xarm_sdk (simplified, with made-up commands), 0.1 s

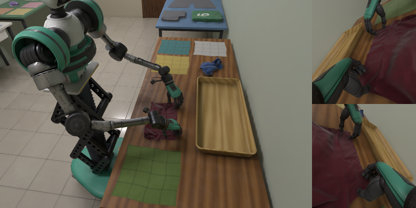R 506 -108 797, 1 1 -100, 70 71 1, 38, tips 15 20 124, 21 73 125, 4 73 125, -13 74 122, -28 76 109. L 499 134 796, 0 0 -100, -71 70 -1, 38, tips 15 -21 124, 21 -73 125, 4 -73 125, -13 -74 122, -28 -76 110. Base. Camera 575 -858 1680, -14 74 -66, 99 15 -3
right.set_servo_cartesian([505.8, -107.8, 797.0, 179.4, 0.0, 135.5])
right.set_gripper_position(337)
right.move_thumb(15.2, 20.2, 124.2)
right.move_index(21.2, 73.3, 125.2)
right.move_middle(4.3, 73.2, 125.2)
right.move_ring(-12.9, 74.3, 121.8)
right.move_little(-27.9, 76.2, 109.3)
left.set_servo_cartesian([498.5, 133.8, 795.6, -179.7, 0.0, -134.6])
left.set_gripper_position(335)
left.move_thumb(14.8, -20.5, 124.1)
left.move_index(21.0, -73.4, 125.3)
left.move_middle(3.8, -73.4, 125.3)
left.move_ring(-12.7, -73.9, 121.6)
left.move_little(-27.6, -76.2, 109.5)
base.move(0.0, 0.0, 0.0)

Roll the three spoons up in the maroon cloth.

right.set_servo_cartesian([506.2, -107.9, 793.5, 179.1, 0.1, 135.5])
right.set_gripper_position(338)
right.move_thumb(15.4, 20.0, 124.2)
right.move_index(21.3, 72.6, 125.2)
right.move_middle(3.8, 73.5, 125.3)
right.move_little(-27.9, 76.0, 109.3)
left.set_servo_cartesian([498.8, 133.8, 792.9, -179.3, 0.2, -134.6])
left.set_gripper_position(336)
left.move_thumb(14.9, -20.5, 124.1)
left.move_index(21.2, -74.0, 125.4)
left.move_ring(-12.7, -74.5, 121.6)
left.move_little(-27.5, -76.0, 109.5)
